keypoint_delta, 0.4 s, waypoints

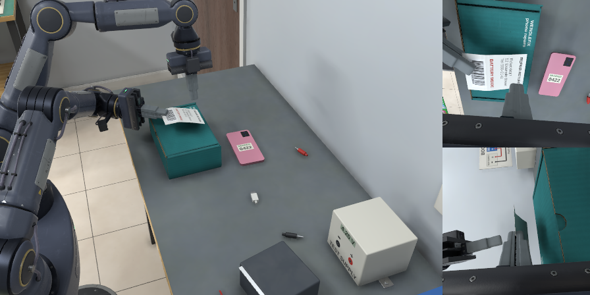R -176 684 1035, 96 0 -29, 0 100 0, 0. L -91 635 1052, 6 98 -16, 94 0 33, 0. Base. Camera 810, -1 61 79, 100 2 0

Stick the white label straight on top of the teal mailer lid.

R499523499 L499535500501499500501499500 B500500500
